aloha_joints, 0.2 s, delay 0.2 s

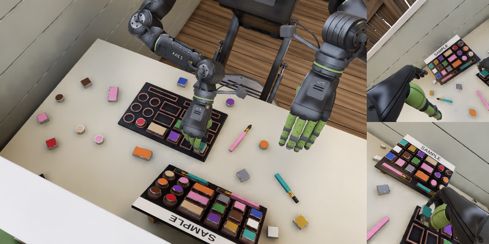R joints 60 11 -73 90 20 -78 75, 556 54 48, 14 14 -98, 99 0 14, 14, tips 15 27 124, 15 67 125, 6 45 62, -11 42 56, -22 41 51. L joints 79 47 -44 102 61 -102 39, 529 263 292, 0 0 -100, -100 0 0, 96, tips 15 12 123, 21 -106 124, 4 -106 125, -13 -107 122, -28 -104 102. Torso joints 377. Base. Camera 1008 226 965, -47 -24 -85, -45 89 0
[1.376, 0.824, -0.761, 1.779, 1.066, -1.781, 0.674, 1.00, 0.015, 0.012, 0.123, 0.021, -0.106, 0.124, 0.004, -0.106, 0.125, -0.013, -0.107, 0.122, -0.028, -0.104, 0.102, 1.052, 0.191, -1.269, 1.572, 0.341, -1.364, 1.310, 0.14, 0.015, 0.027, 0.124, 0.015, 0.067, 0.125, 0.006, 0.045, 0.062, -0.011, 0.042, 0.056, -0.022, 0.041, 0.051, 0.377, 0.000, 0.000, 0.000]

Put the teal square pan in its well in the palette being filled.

[1.377, 0.824, -0.761, 1.779, 1.066, -1.781, 0.674, 1.00, 0.015, 0.012, 0.123, 0.021, -0.106, 0.124, 0.004, -0.106, 0.125, -0.013, -0.107, 0.122, -0.028, -0.104, 0.102, 1.027, 0.195, -1.281, 1.569, 0.319, -1.342, 1.315, 0.00, 0.016, 0.037, 0.122, 0.017, 0.057, 0.123, 0.006, 0.045, 0.062, -0.011, 0.043, 0.056, -0.021, 0.041, 0.051, 0.377, 0.000, 0.000, 0.000]
